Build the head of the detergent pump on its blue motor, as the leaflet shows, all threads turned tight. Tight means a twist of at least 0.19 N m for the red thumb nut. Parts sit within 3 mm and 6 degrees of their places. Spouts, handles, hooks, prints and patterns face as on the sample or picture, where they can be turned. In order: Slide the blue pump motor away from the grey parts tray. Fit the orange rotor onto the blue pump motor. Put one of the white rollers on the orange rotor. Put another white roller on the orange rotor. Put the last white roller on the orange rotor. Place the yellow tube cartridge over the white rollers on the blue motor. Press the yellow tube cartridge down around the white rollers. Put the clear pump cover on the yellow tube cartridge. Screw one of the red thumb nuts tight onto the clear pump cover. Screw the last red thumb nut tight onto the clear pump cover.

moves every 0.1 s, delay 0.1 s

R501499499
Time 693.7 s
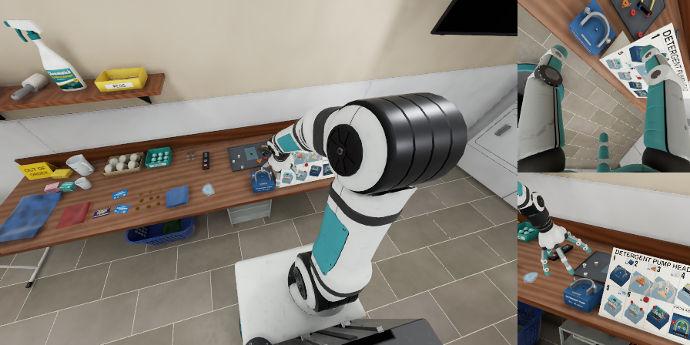C550 R528655389513591538599484505158t500410647i585472647m553573647r447573647l415472647e537533288

B502499500
B509497500
B518493500
B526489500
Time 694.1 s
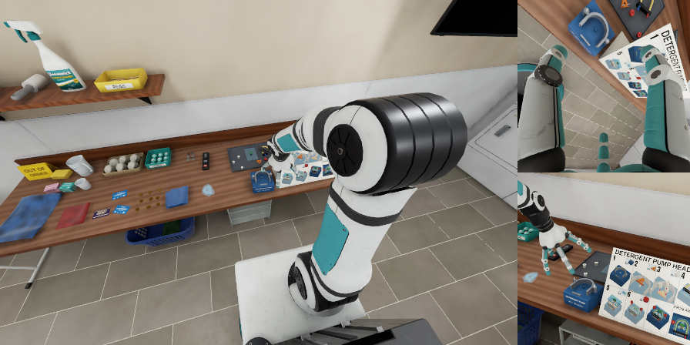C549 R528654389514591538598483505158t500410647i585472647m553573647r447573647l415472647e537533288

B534486499
B540484499
B545482500
B548480500
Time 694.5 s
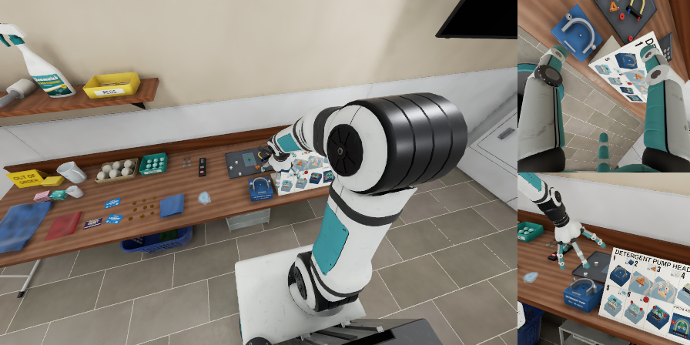C549 R528655389513591538599483505158t500410647i585472647m553573647r447573647l415472647e536533286

B550479499
B551480499
B550480500
B547481500
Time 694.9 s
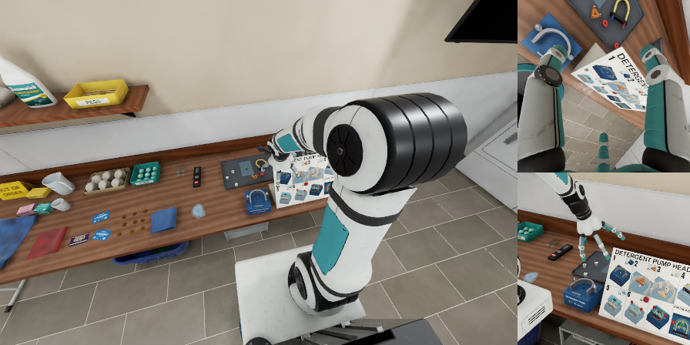C550 R528655389513592538599484505158t500410647i585472647m553573647r447573647l415472647e536533285

B543483499
B537485499
B530488500
B522491500
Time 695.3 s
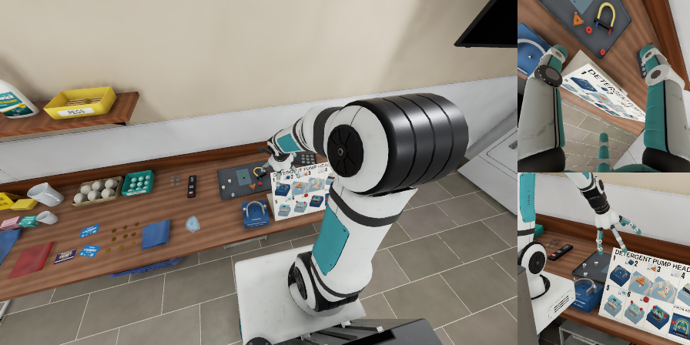C550 R528655388513592538599483505158t500410647i585472647m553573647r447573647l415472647e536533285

B514494500
hold
hold
hold
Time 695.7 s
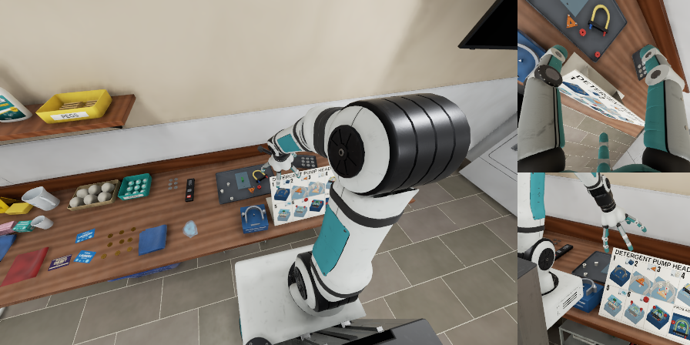C550 R528655388513592538599484505158t500410647i585472647m553573647r447573647l415472647e537533287

hold
hold
hold
hold
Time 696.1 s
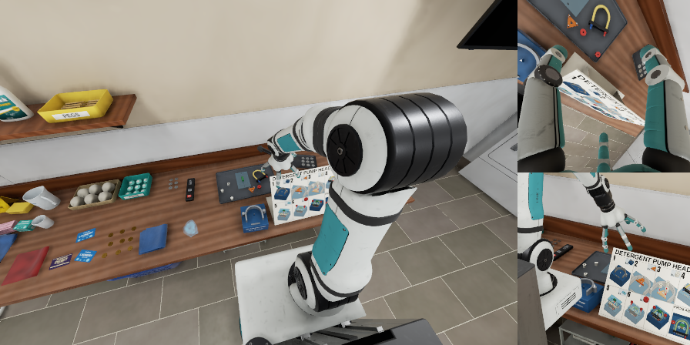C550 R528655389513592538598483505158t500410647i585472647m553573647r447573647l415472647e537533288

hold
R499499498500498500500
R497500496499495499500
R495501493498492498500
R492501491497488497500
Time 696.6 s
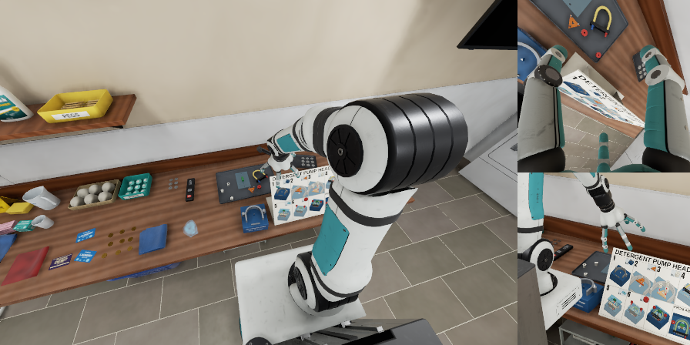C550 R527655388513592538598483509158t500410647i585472647m553573647r447573647l415472647e537533288

R488501489497484497500
R486502486496480496500
R484503484496477496500
R483503483496475496500
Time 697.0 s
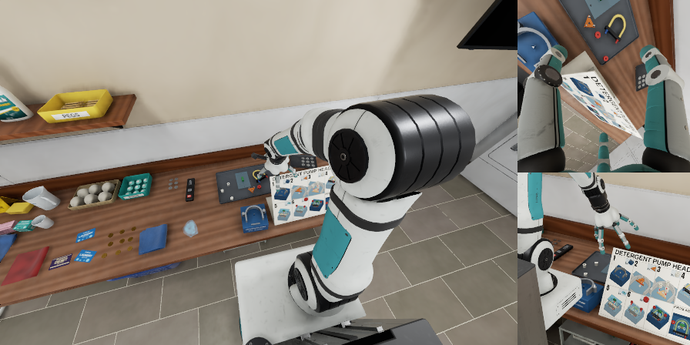C550 R522656384509593536592479532158t500410647i585472647m553573647r447573647l415472647e537533286

R483503482496475496500
R484503482497475496500
R484504482497475496500
R485504483497475496500
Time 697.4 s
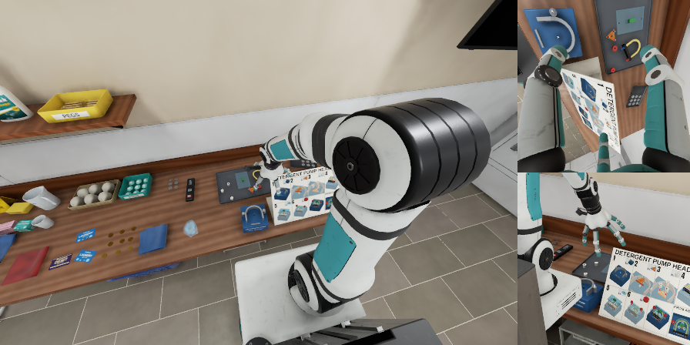C550 R514658376502594533573475564158t500410647i585472647m553573647r447573647l415472647e537532282

R485503483497475496500
R485504482497475496500
R486505482498474496500
R486506483498474496500
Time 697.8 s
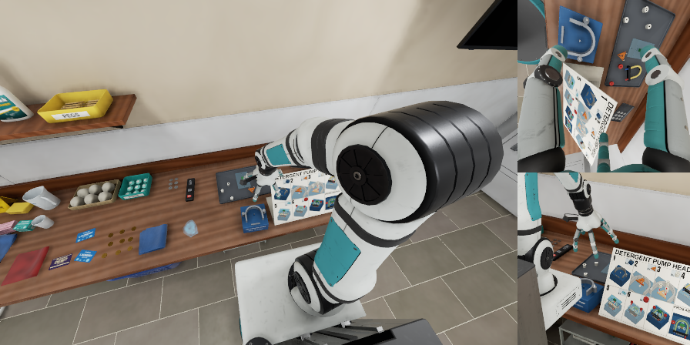C550 R506660369497596529542475587158t500410647i585472647m553573647r447573647l415472647e537532280

R486508484497475497500
R486512486496475497500
R486522490493477496500
R486531495490480495500
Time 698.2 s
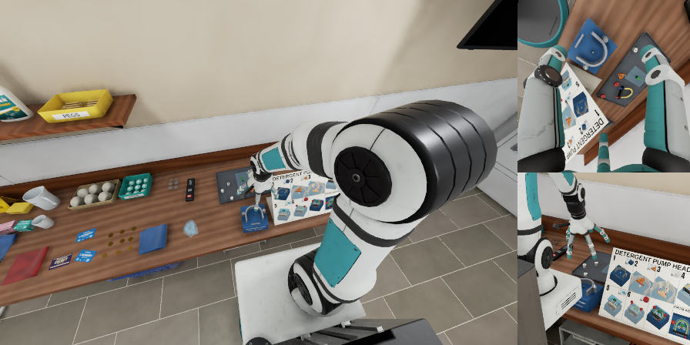C549 R500664362492597523504477597158t500410647i585472647m553573647r447573647l415472647e536532281

R490537501489488495500
R494537504490495496500
R498532503492498496500
R500525502494499497500
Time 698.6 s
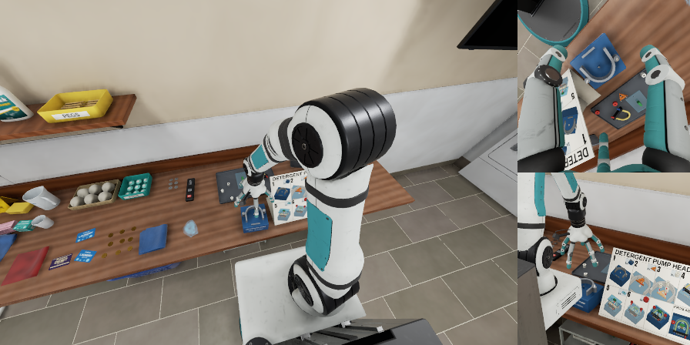C550 R495679361496600507484492598158t500410647i585472647m553573647r447573647l415472647e526537299

R501516501496500498500
R501510500
R501504499499500500500
hold
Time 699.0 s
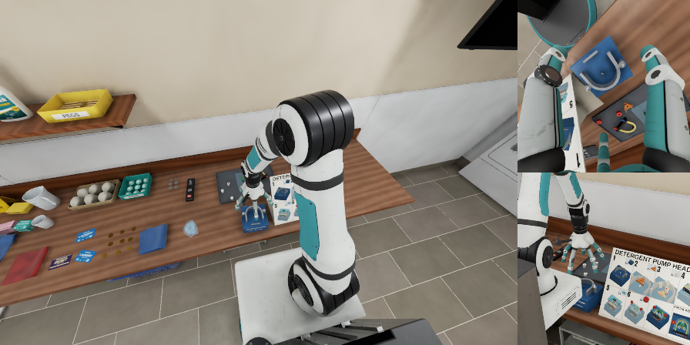C550 R495687361500600500483500599158t500410647i585472647m553573647r447573647l415472647e522542308

hold
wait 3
R502498499
hold
R502499499
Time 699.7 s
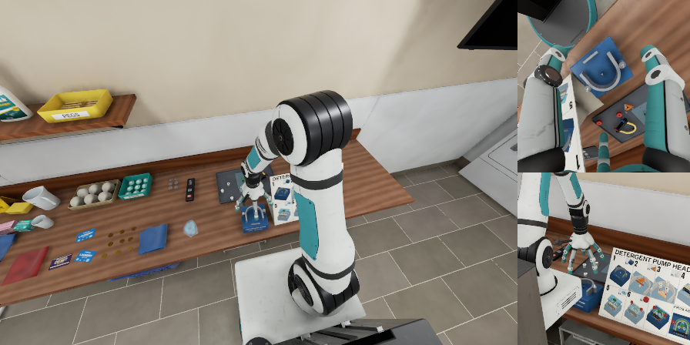C550 R495687361500600500483500599158t500410647i585472647m553573647r447573647l415472647e522542308

hold
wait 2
R501504499e500505499
R501512499e500513499
R502520499e500520500
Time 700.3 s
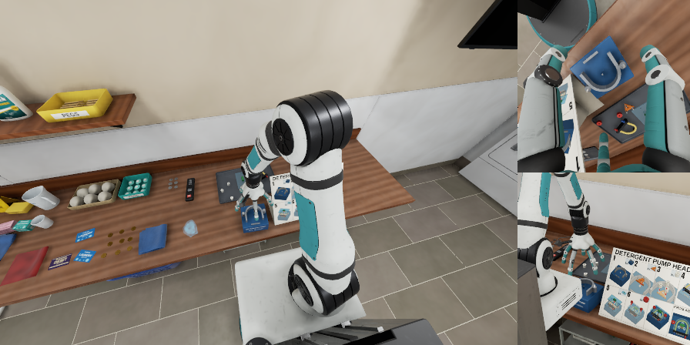C550 R495687361500600500483500599158t500410647i585472647m553573647r447573647l415472647e522541308

R502524499e499523502
R501526499e498524503
R501524499e499523502
R501519500e500521499
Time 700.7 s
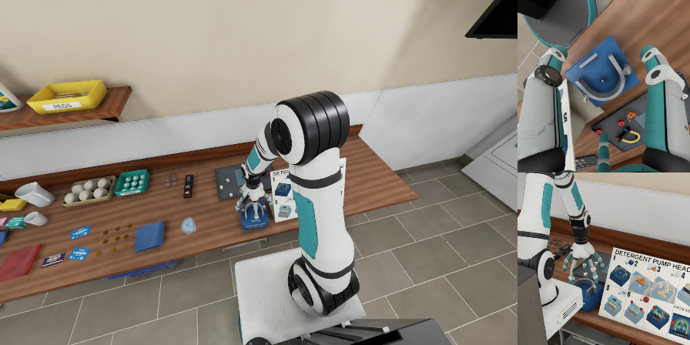C550 R495689361500600500483500599158t500410647i585472647m553573647r447573647l415472647e521542309

R501512499e503517495
R501505499e502509495
hold
hold
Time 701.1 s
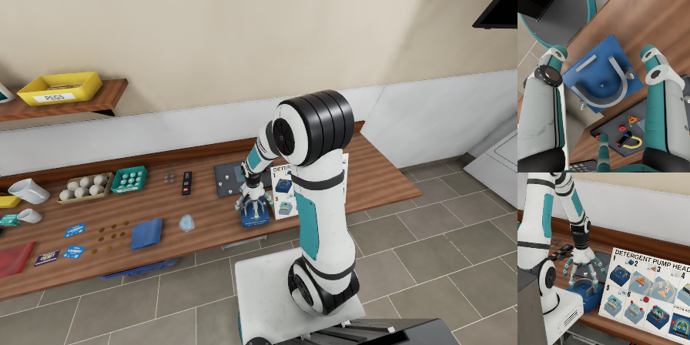C550 R495687361500600500483500599158t500410647i585472647m553573647r447573647l415472647e522542308

hold
hold
R501508500
R500517500
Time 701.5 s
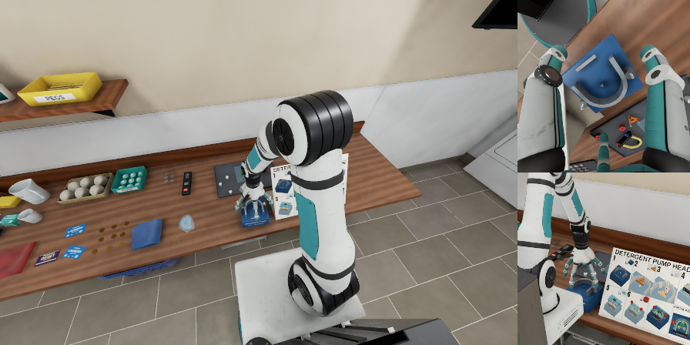C550 R495687361500600500483500599158t500410647i585472647m553573647r447573647l415472647e522542308

R500522500
R501523500501500500500
R501523500
R501522499t500502500i498501500m499499500r501499500l502501500
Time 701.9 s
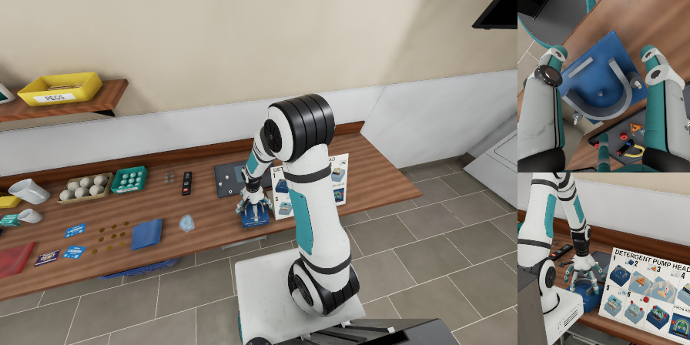C550 R495697362500600500483500599158t500410647i585472647m553573647r447573647l415472647e519546314

R501519499t500505500i495502500m497496500r503496500l505502500
R501516499t500508500i492502500m495493500r505493500l508502500
R501509499t500510500i491503500m494492500r506492500l509503500
Rt500509500i491503500m494492500r506492500l509503500
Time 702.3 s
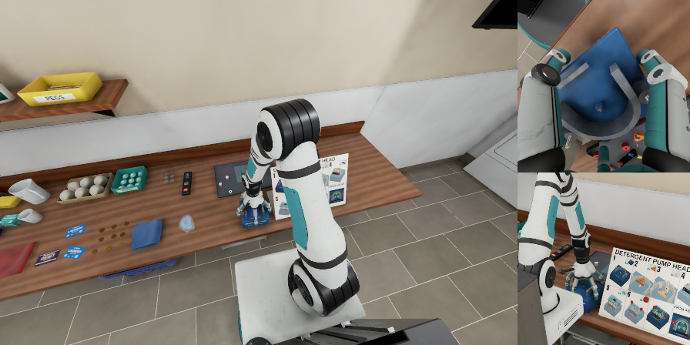C550 R494705361500600500483500599149t500417647i578474647m548567647r452567647l422474647e516551320

Ri501500500m494492500r506492500l502501500
Rt500500501i493502501m498496501r502496501l506502501
Rt500508503i480506503m492486503r509486503l519506503
Rt500519503i468510502m485477502r515477502l531509502
